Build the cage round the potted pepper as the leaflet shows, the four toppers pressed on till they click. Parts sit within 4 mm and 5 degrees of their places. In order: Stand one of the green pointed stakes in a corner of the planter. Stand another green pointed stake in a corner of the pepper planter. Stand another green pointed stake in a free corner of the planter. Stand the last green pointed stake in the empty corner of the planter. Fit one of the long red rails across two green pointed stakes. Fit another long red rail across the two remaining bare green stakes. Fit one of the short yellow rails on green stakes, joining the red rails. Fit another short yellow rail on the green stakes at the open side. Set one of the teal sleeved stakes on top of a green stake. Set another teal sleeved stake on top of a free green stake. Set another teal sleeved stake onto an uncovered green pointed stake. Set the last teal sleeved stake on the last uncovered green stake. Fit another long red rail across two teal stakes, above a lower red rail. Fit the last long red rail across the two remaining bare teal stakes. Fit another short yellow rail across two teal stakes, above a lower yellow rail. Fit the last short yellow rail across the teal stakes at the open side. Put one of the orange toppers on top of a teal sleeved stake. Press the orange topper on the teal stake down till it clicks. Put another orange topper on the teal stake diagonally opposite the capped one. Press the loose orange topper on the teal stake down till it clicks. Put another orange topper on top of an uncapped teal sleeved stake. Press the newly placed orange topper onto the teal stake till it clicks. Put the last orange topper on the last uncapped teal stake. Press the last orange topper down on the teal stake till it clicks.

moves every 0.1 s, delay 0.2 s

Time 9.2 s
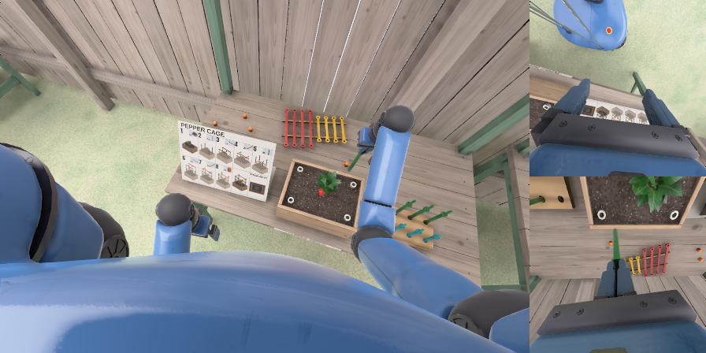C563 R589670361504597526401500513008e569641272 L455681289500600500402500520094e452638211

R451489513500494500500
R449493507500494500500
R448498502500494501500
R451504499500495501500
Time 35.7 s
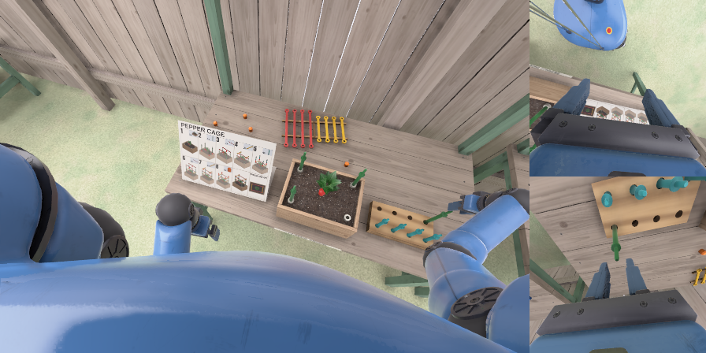C563 R678701314508597525405499532031e605633260 L455681289500600500402500520094e453638211

R500521501
R500522500500501499469
R500518499
R500513499500500500500
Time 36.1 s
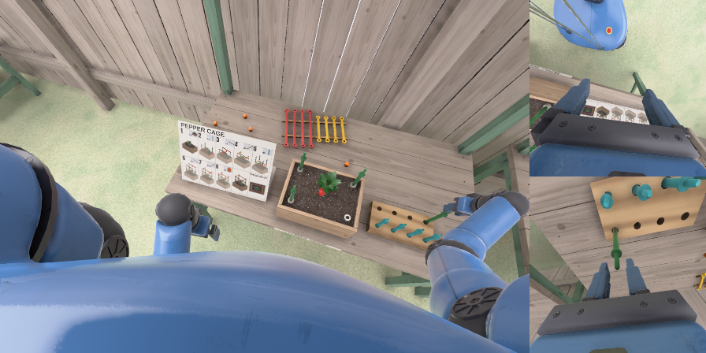C563 R678708315509597524405500533031e606632261 L455681289500600500402500520094e453638211

R500507500
hold
hold
hold
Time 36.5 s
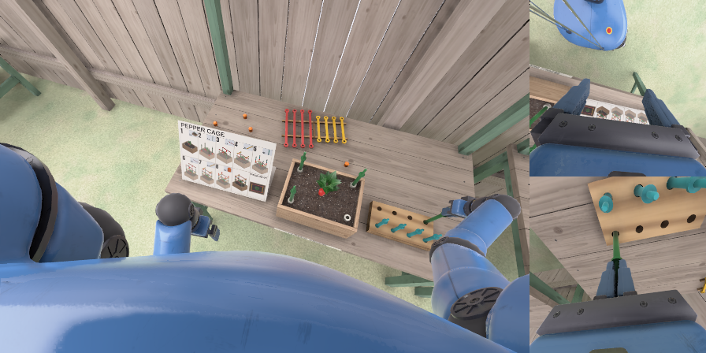C563 R678713315509597524406500533008e608630262 L455681289500600500402500520094e453638211

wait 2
R500487500
R500472500
R498459500
R492453500
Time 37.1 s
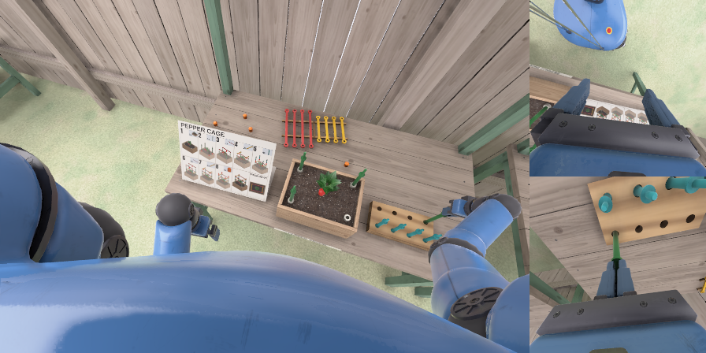C563 R678711315509597524406501533008e607631262 L455681289500600500402500520094e452638211

R481455500
R468462499
R457472499
R451481500
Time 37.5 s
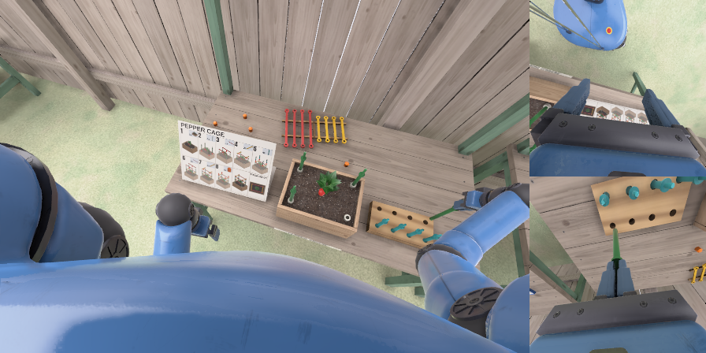C563 R674692315509597524406501533008e601636259 L455681289500600500402500520094e452638211

R447486500
R447486499
R447487499
R447487500
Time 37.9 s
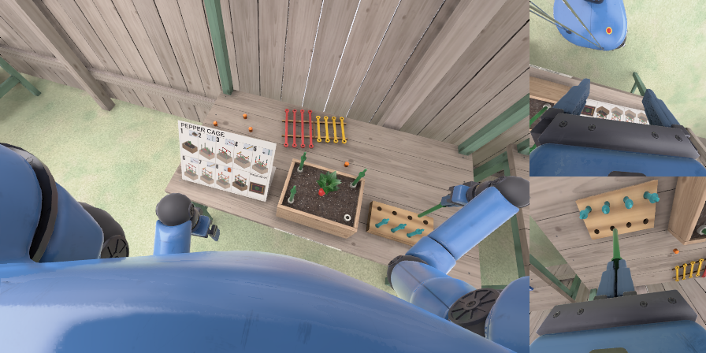C563 R654682314510597524406501533008e586644254 L455681289500600500402500520094e453638211

R447487500
R447487499
R447487499
R447486500
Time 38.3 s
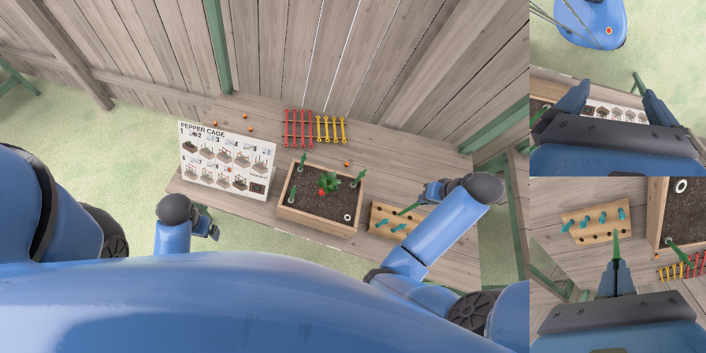C563 R631676314510597524406501533008e573648247 L455681289500600500402500520094e453638211

R447486500
R447488499
R451494499
R457502500
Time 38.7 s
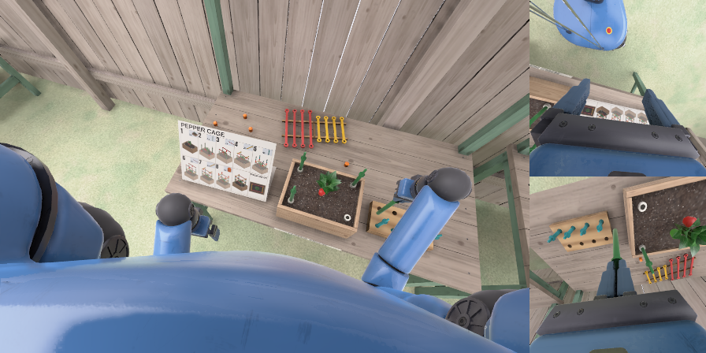C563 R608670314510597524406501533008e564649240 L455681289500600500402500520094e453638211

R468516500
R479527500501499501500
R490528500
R497522500
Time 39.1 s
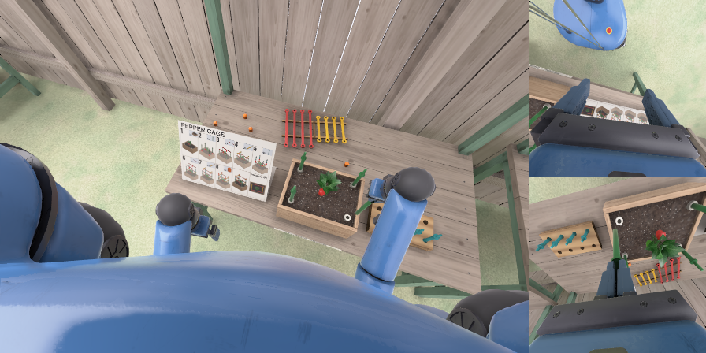C563 R589671313509597524406501533008e559650232 L455681289500600500402500520094e453638211

R499512500
hold
hold
R500500500
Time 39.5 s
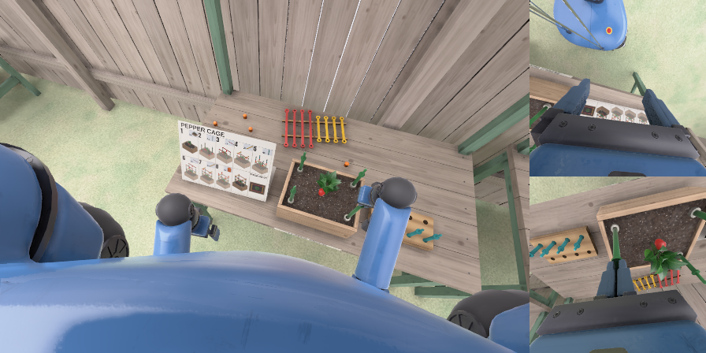C563 R586680314509596525405500532008e557649227 L455681289500600500402500520094e452638211

hold
R500502499
R500504499
R500508499
R500511500
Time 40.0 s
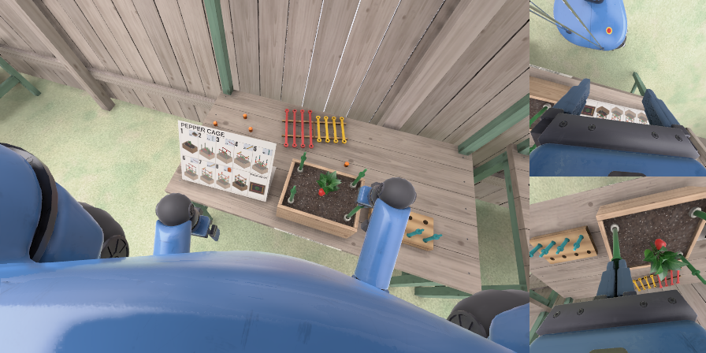C563 R586681313509596525405500532008e557649227 L455681289500600500402500520094e453638211

R500512500499500500500
R500513500
R500513500
R500513500
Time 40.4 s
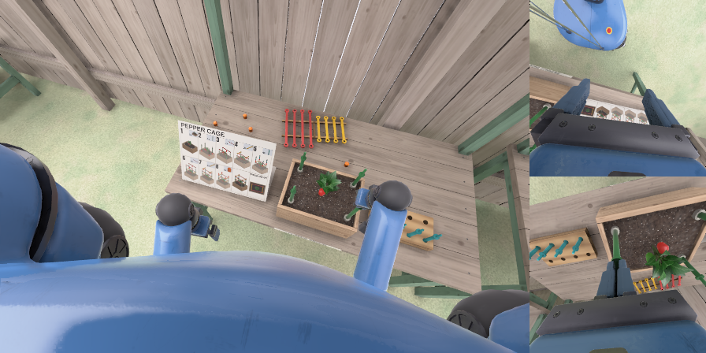C563 R586685313508597524405500532008e557649226 L455681289500600500402500520094e453638211

R500512500
R500512500
R500510501
R500507501
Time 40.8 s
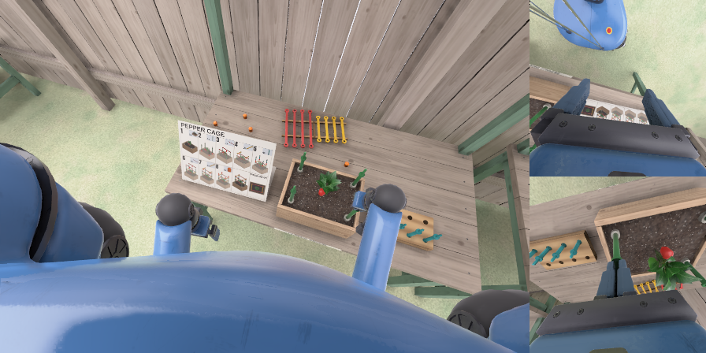C563 R586691313508597524405500532008e557649225 L455681289500600500402500520094e453638211

R500503500
hold
hold
hold
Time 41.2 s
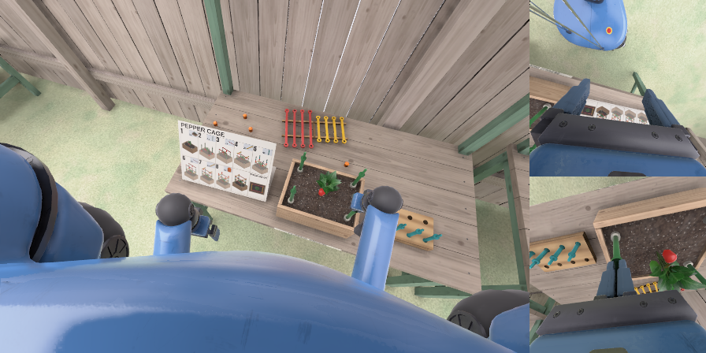C563 R586695314509597524405500532008e556649225 L455681289500600500402500520094e453638211

R500500500499500500516
hold
hold
hold
hold
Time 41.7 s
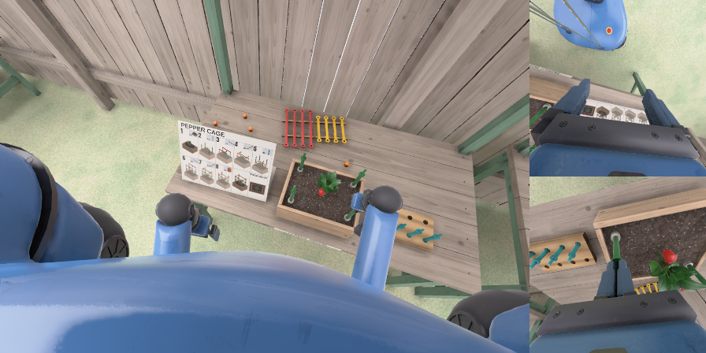C563 R586695314509597523405500532008e557649225 L455681289500600500402500520094e453638211

hold
hold
hold
hold
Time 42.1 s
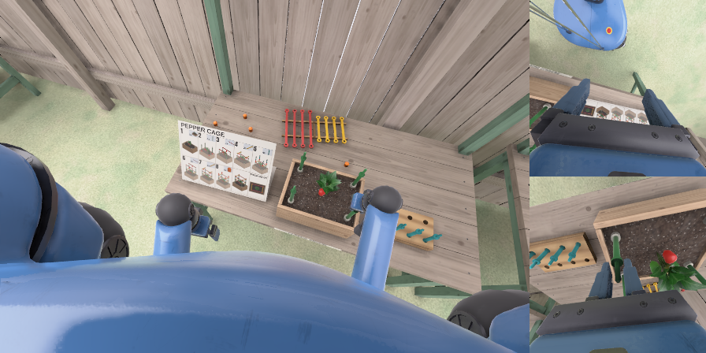C563 R586695314509597523405501532024e557649225 L455681289500600500402500520094e453638211

hold
R500487500
R501473500
R503462500
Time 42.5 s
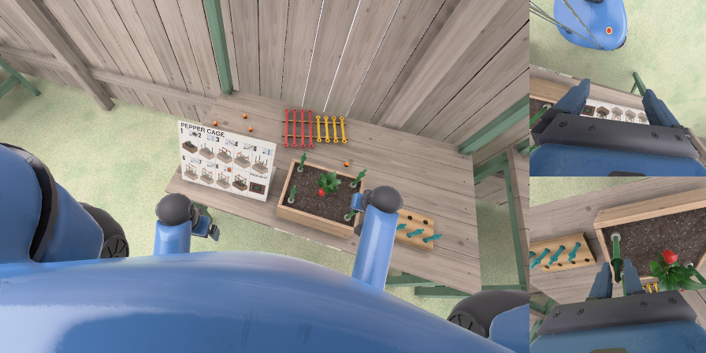C563 R586695314509597523405501532024e557649225 L455681289500600500402500520094e453638211

R506456500500501500500
R515463500500504500500
R526475501500506501500
R539489501500508501500
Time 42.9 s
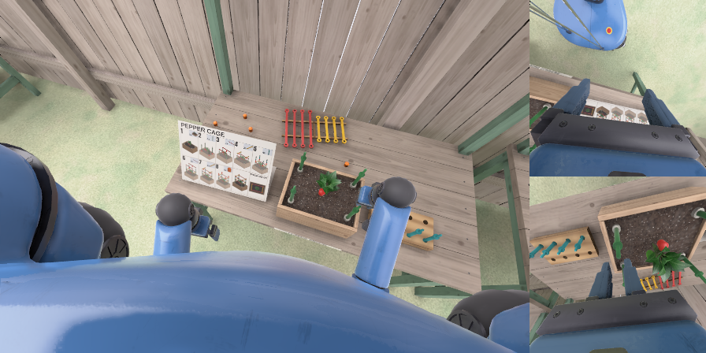C563 R588679314509597524406501533024e558650229 L455681289500600500402500520094e453638211

R549500501500509500500
R553507501499510499500
R553509501499510499500
R553509501500511500500
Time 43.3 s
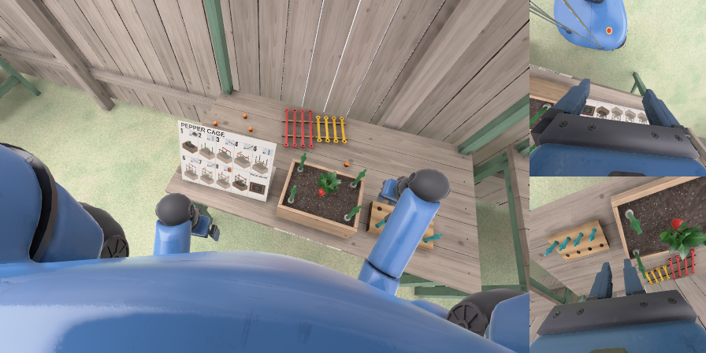C563 R604673314510597523410499544024e562650238 L455681289500600500402500520094e453638211

R553509500500511500503
R554509500500511499500
R553509501500511499500
R551509501500510499500
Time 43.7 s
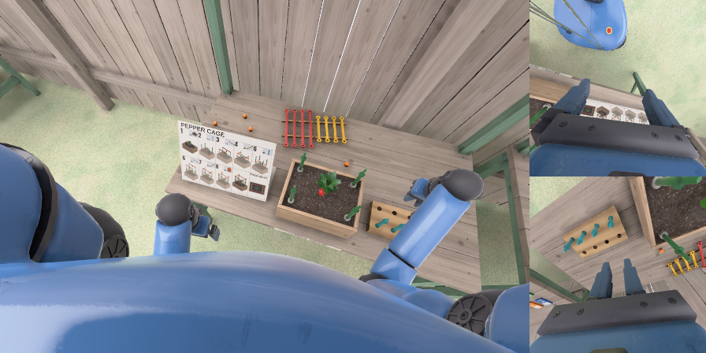C563 R628677314513597520418499557024e570648246 L455681289500600500402500520094e453638211

R548508501500509499500
R537506501500507500500
R524504500500505500500
R512502500500503499500
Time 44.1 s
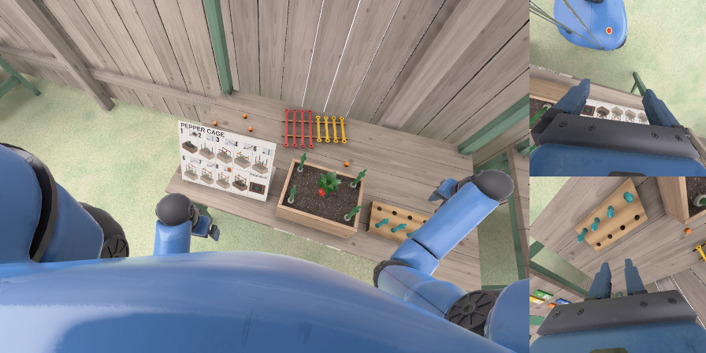C563 R650681314517597518428500569027e582645253 L455681289500600500402500520094e453638211

hold
hold
hold
B500499500
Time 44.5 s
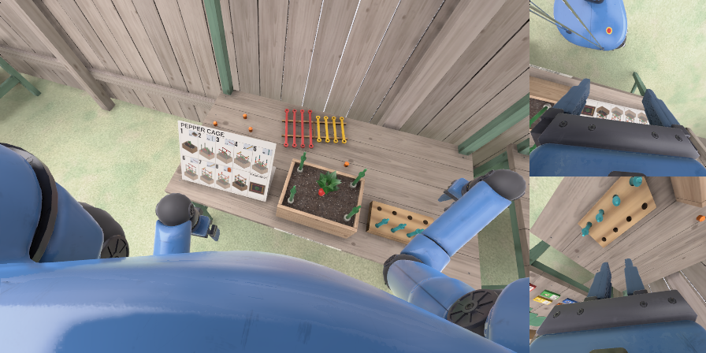C563 R657682314518597517431500573027e586643255 L455681289500600500402500520094e452638211

B501499505
B503498513
B505498522
B507497531
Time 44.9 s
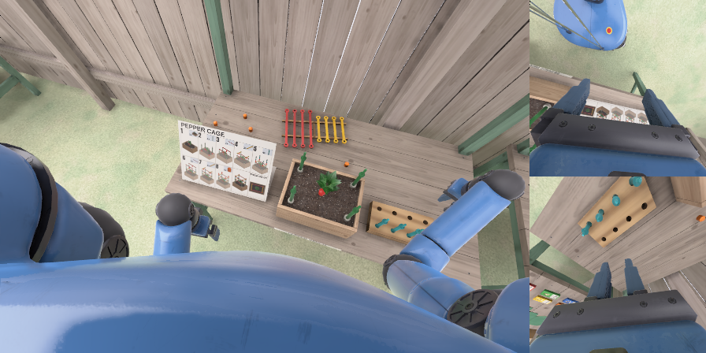C563 R657682314518597517431500573027e586643255 L455681289500600500402500520094e453638211

B508496540
B510495548
B511495555
B513495561
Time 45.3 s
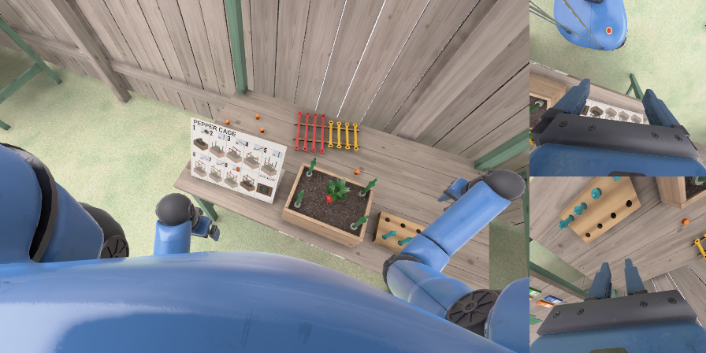C563 R657682314518597517431500573027e586643255 L455681289500600500402500520094e453638211

B514494566
B515494571
B516494575
B516493578
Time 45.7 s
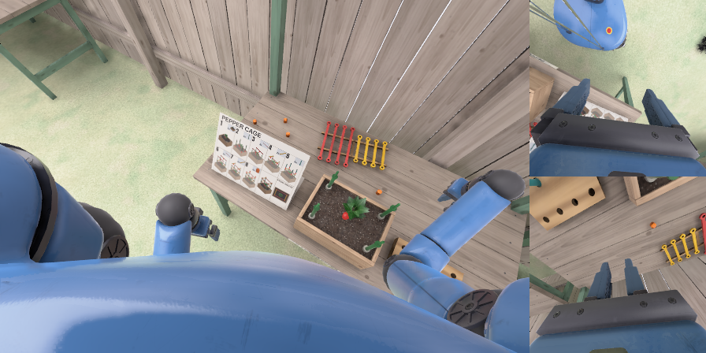C563 R657682314518597517431500573027e586643256 L455681290500600500402500520094e452638211

B516493579
B516493579
B517493579
B516493577
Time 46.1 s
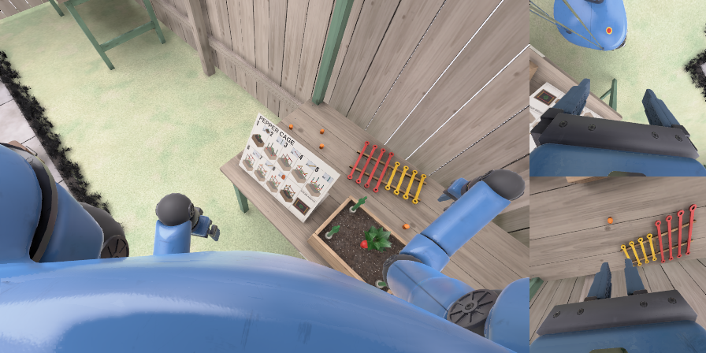C563 R657682314518597517431500573027e586643255 L455681289500600500402500520094e452638211

B516494574
B515494570
B514495565
B512495559
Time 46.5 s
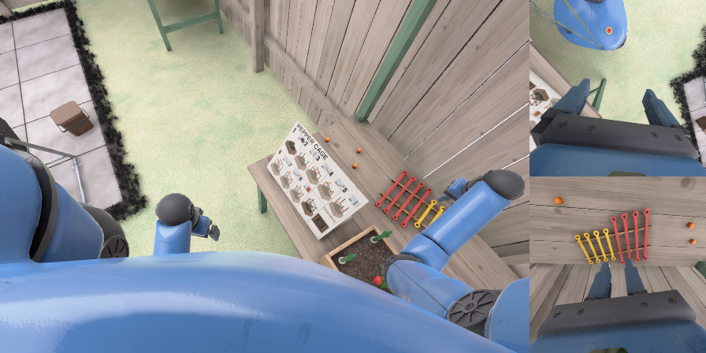C563 R656682314518597517431500573027e585643255 L455681289500600500402500520094e452638211

B510495552
B509496545
B508497537
B506497528
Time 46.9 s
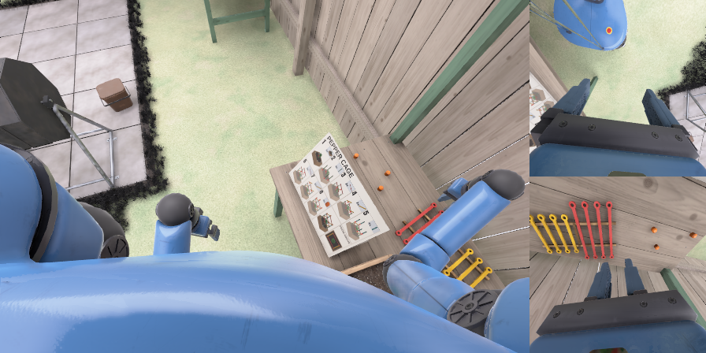C563 R657682314518597517431500573027e586643255 L455681289500600500402500520094e453638210

B503498519
B502499510
hold
hold
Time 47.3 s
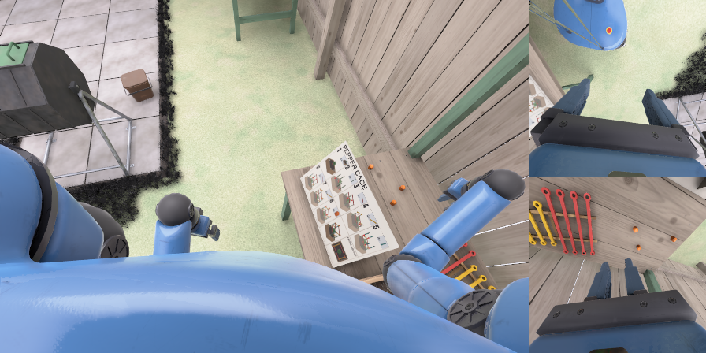C563 R657682314518597517431500573027e586643255 L455681289500600500402500520094e453638210

hold
hold
hold
hold
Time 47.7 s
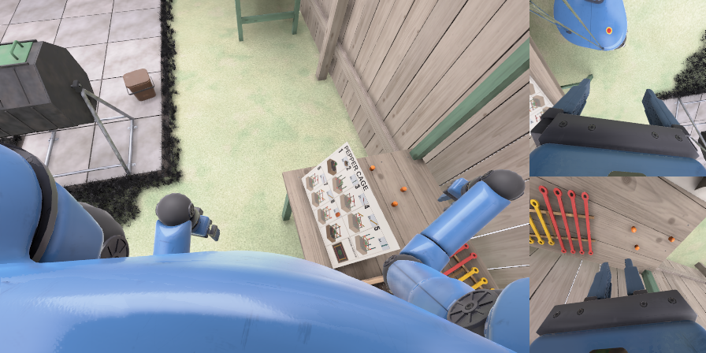C563 R657682314518597517431500573027e586643255 L455681289500600500402500520094e453638211

R500504500e500505500 L500504500e500505500
R500512500e500513500 L500512500e500513500
R500520500e500519500 L500520500e500519500
R500525500e499521499 L500525500e500520499
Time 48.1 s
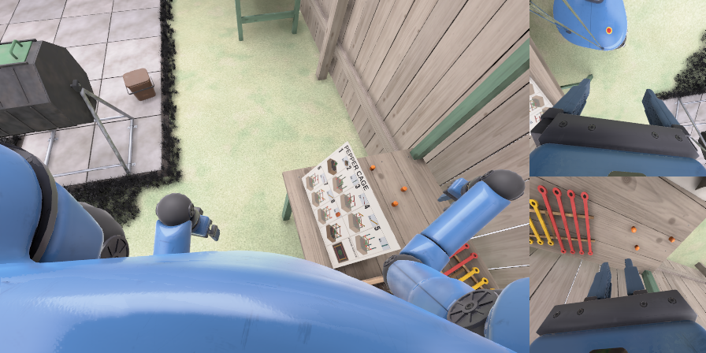C563 R657682314518597517431500573027e586642255 L455681289500600500402500520094e453637211

R500525500e499521499 L500525500e500520499
R500521500e500520500 L500521500e500520499
R500519500e500520500 L500519499e500520500
R500519500e500520500 L500519499e500520500
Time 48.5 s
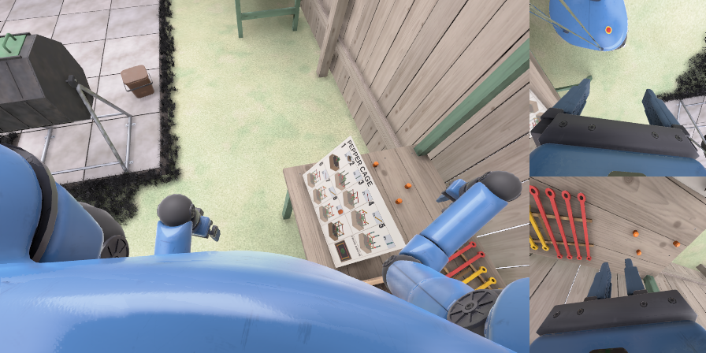C563 R657684314518597517431500573027e585642255 L455683289500600500402500520094e452637211

R500516500e500520500 L500516500e500521501
R500509500e501515501 L500509500e500517502
R500502500
hold
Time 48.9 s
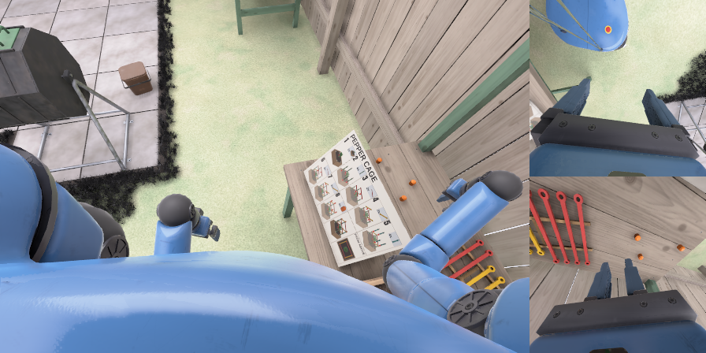C563 R657682314518597517431500573027e586642255 L455681289500600500402500520094e453637211

hold
hold
R501502499
R506509495500502500500
R512517490500505500500
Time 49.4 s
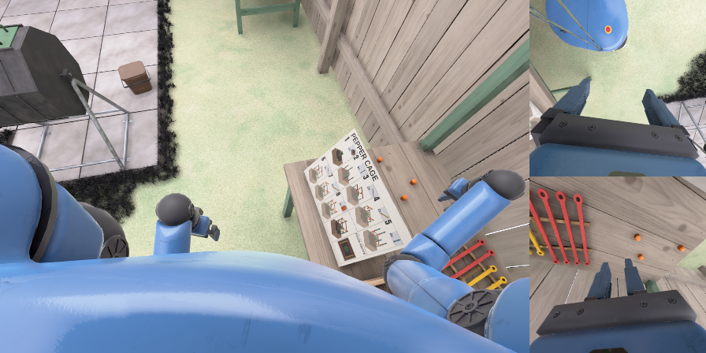C563 R657682314518597517431500573027e586643255 L455681289500600500402500520094e453638211

R519525485500507500500
R524531481500509500500
R526534479500510500500
R527535479500510500500
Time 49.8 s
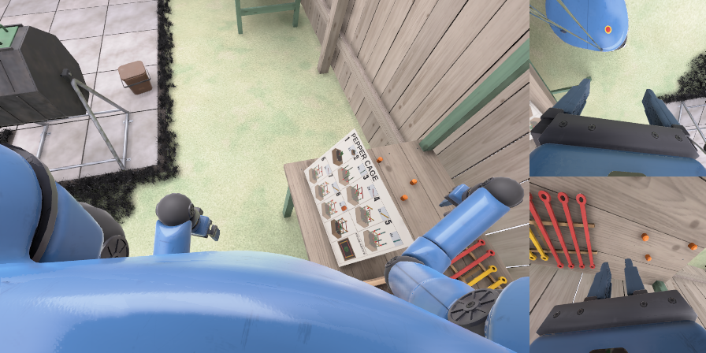C563 R662689310519597516436500577027e587643254 L455681289500600500402500520094e453638211

R527536480500510500500
R526536481500510499500
R520537485500508499500
R513537490500505500500
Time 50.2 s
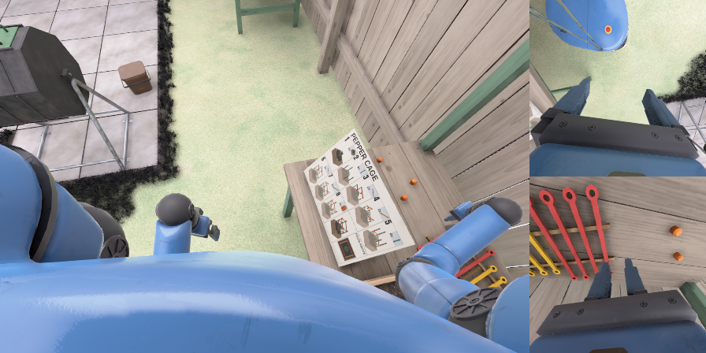C563 R673705301520597513449500586027e593641253 L455681289500600500402500520094e453638211

R506530495
R502520498
R500510500500500499500
hold
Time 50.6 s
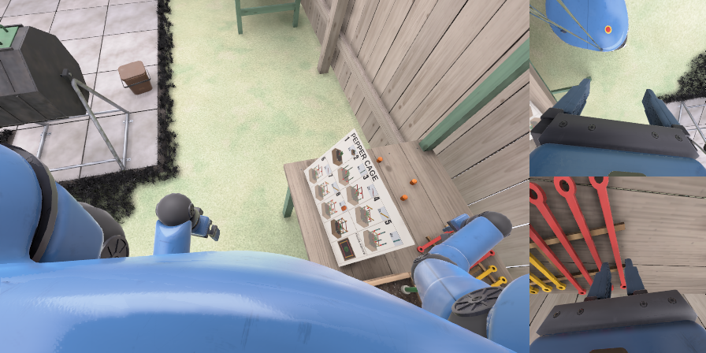C563 R680720296521597511456500590027e600638255 L455681289500600500402500520094e452638211

R499500500
hold
hold
hold
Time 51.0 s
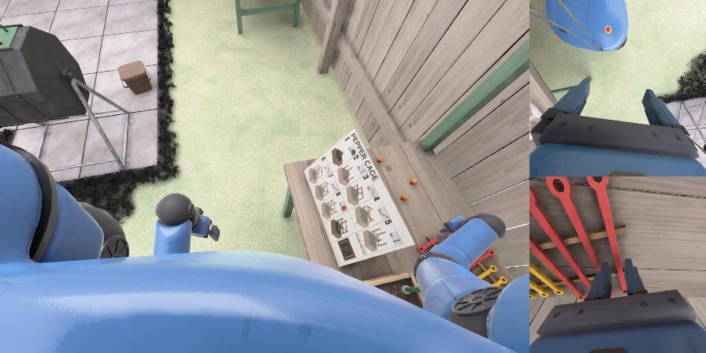C563 R680723296522597511456500590027e601637255 L455681289500600500402500520094e453638211

R500508500
R501516501500500500473
R501517501
R500513500
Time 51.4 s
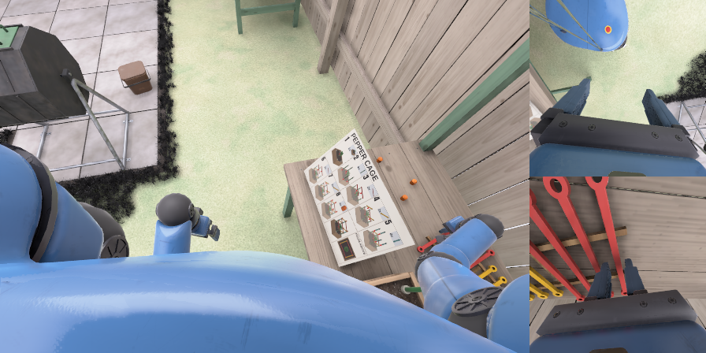C563 R680726296522597511456500590027e601637256 L455681289500600500402500520094e453638211

R499507499
hold
hold
R500500500
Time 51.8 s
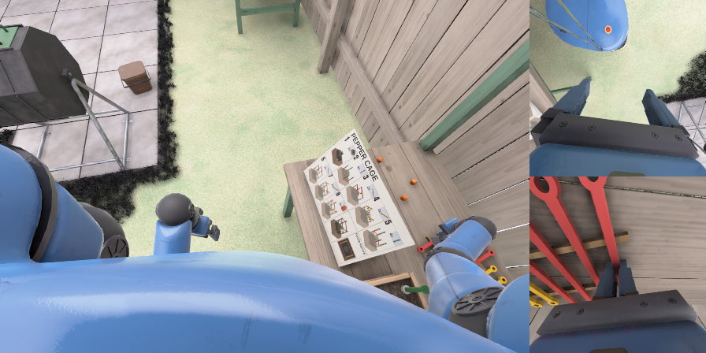C563 R680730296522597511456500590011e605634258 L455681289500600500402500520094e452638211

hold
hold
R500487500
R499473501500499500500
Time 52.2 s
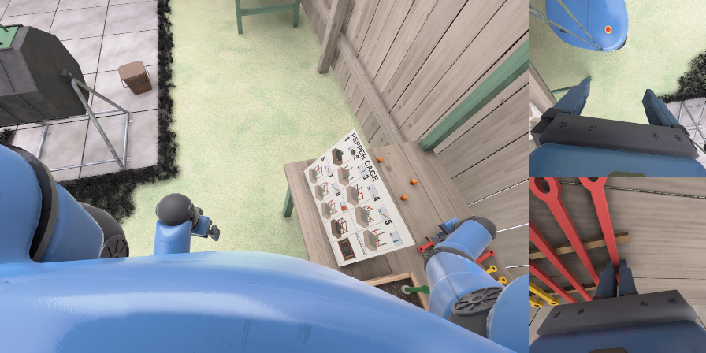C563 R680730296522597511456500590011e606634258 L455681289500600500402500520094e453638211

R494464506500496500500
R488459513500493500500
R481463522500488500500
R476470529500484500500
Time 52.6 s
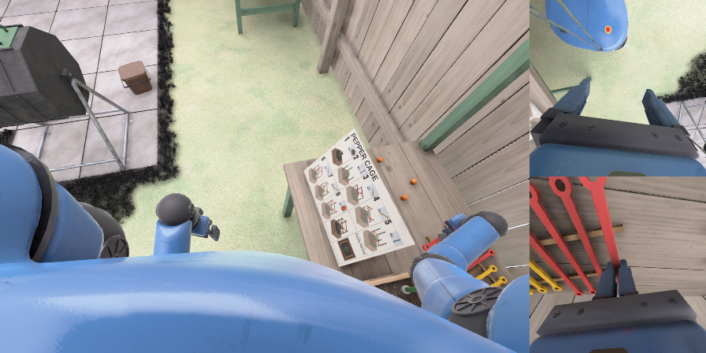C563 R678718298522597512452500588011e599638255 L455681289500600500402500520094e452638211

R474474532499482500500
R474474532500481501500
R474476531500482501500
R475477528500484500500
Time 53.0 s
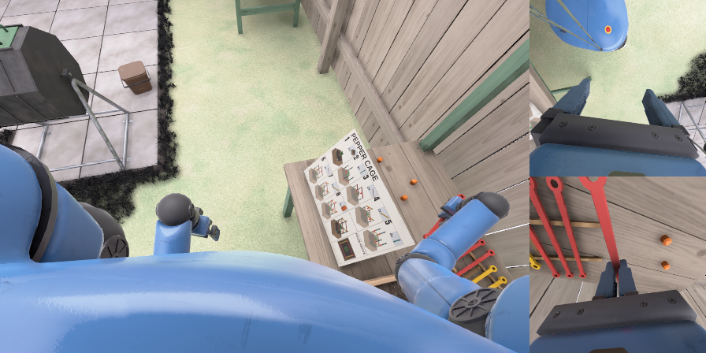C563 R668704310519597516432501574011e592641255 L455681289500600500402500520094e452638211

R481482521500488500500
R488488515500492500500
R495494508501496500500
hold
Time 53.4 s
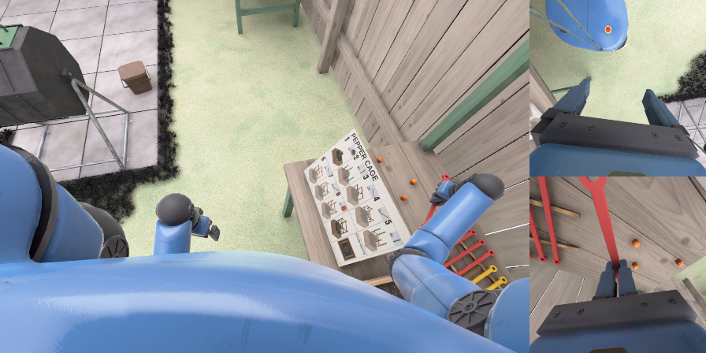C563 R659696321515597519418501558011e589641258 L455681289500600500402500520094e453638211

hold
hold
hold
hold
R499500500
